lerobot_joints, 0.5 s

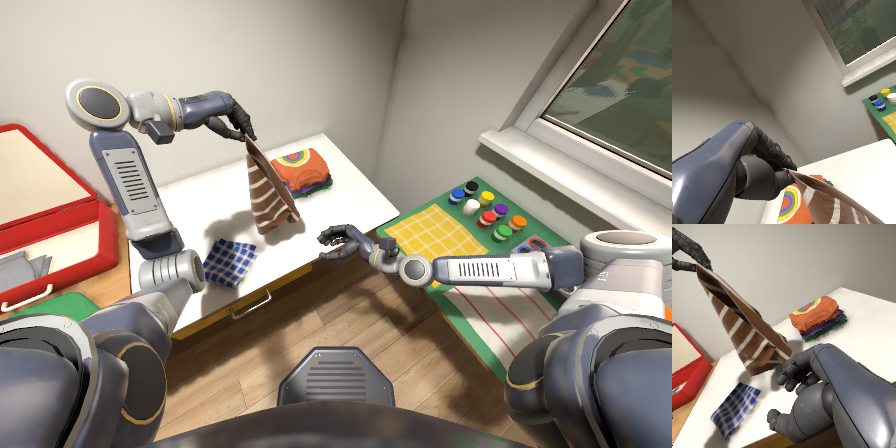R joints 50 71 -131 111 122 22 16, 396 33 922, -8 92 -38, 100 9 0, 31, tips 15 24 124, 21 70 125, 4 69 125, -12 70 122, -27 73 109. L joints 29 53 -9 91 64 -94 -26, 565 200 1130, 29 -38 -88, -65 59 -47, 0, tips 15 -42 124, 22 -50 126, 6 -47 126, -12 -47 122, -27 -49 110. Torso joints 580. Base. Head 0 54. Camera 106 0 1431, 58 0 -81, 0 -100 0
{"right_j1.pos": 50.3, "right_j2.pos": 71.1, "right_j3.pos": -130.8, "right_j4.pos": 111.2, "right_j5.pos": 122.0, "right_j6.pos": 22.0, "right_j7.pos": 16.0, "right_grip.pos": 32, "right_thumb_x.pos": 15.0, "right_thumb_y.pos": 23.7, "right_thumb_z.pos": 124.1, "right_index_x.pos": 20.8, "right_index_y.pos": 69.8, "right_index_z.pos": 125.1, "right_middle_x.pos": 4.4, "right_middle_y.pos": 69.4, "right_middle_z.pos": 125.4, "right_ring_x.pos": -12.3, "right_ring_y.pos": 70.4, "right_ring_z.pos": 121.6, "right_little_x.pos": -27.4, "right_little_y.pos": 72.6, "right_little_z.pos": 109.1, "left_j1.pos": 28.8, "left_j2.pos": 53.4, "left_j3.pos": -9.1, "left_j4.pos": 91.2, "left_j5.pos": 64.3, "left_j6.pos": -93.6, "left_j7.pos": -26.5, "left_grip.pos": 0, "left_thumb_x.pos": 15.4, "left_thumb_y.pos": -42.4, "left_thumb_z.pos": 124.4, "left_index_x.pos": 21.9, "left_index_y.pos": -50.5, "left_index_z.pos": 125.7, "left_middle_x.pos": 5.7, "left_middle_y.pos": -47.0, "left_middle_z.pos": 126.0, "left_ring_x.pos": -12.5, "left_ring_y.pos": -47.2, "left_ring_z.pos": 121.9, "left_little_x.pos": -27.0, "left_little_y.pos": -49.2, "left_little_z.pos": 109.6, "t1.pos": 579.5, "forward.pos": 0.0, "left.pos": 0.0, "turn_left.pos": 0.0, "pan.pos": 0.1, "tilt.pos": 54.4}

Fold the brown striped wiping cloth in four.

{"right_j1.pos": 50.3, "right_j2.pos": 71.1, "right_j3.pos": -130.8, "right_j4.pos": 111.2, "right_j5.pos": 122.0, "right_j6.pos": 22.0, "right_j7.pos": 16.0, "right_grip.pos": 32, "right_thumb_x.pos": 15.1, "right_thumb_y.pos": 24.4, "right_thumb_z.pos": 124.2, "right_index_x.pos": 20.8, "right_index_y.pos": 70.0, "right_index_z.pos": 125.2, "right_middle_x.pos": 4.4, "right_middle_y.pos": 69.0, "right_middle_z.pos": 125.0, "right_ring_x.pos": -12.3, "right_ring_y.pos": 70.9, "right_ring_z.pos": 121.6, "right_little_x.pos": -27.4, "right_little_y.pos": 73.3, "right_little_z.pos": 109.1, "left_j1.pos": 28.8, "left_j2.pos": 53.4, "left_j3.pos": -9.1, "left_j4.pos": 91.1, "left_j5.pos": 64.3, "left_j6.pos": -93.6, "left_j7.pos": -26.6, "left_grip.pos": 0, "left_thumb_x.pos": 20.2, "left_thumb_y.pos": -79.6, "left_thumb_z.pos": 102.7, "left_index_x.pos": 18.7, "left_index_y.pos": -28.1, "left_index_z.pos": 114.6, "left_middle_x.pos": 4.8, "left_middle_y.pos": -35.6, "left_middle_z.pos": 119.4, "left_ring_x.pos": -12.4, "left_ring_y.pos": -47.6, "left_ring_z.pos": 121.8, "left_little_x.pos": -27.0, "left_little_y.pos": -49.1, "left_little_z.pos": 109.6, "t1.pos": 579.5, "forward.pos": 0.1, "left.pos": 0.0, "turn_left.pos": 0.0, "pan.pos": 0.2, "tilt.pos": 54.4}
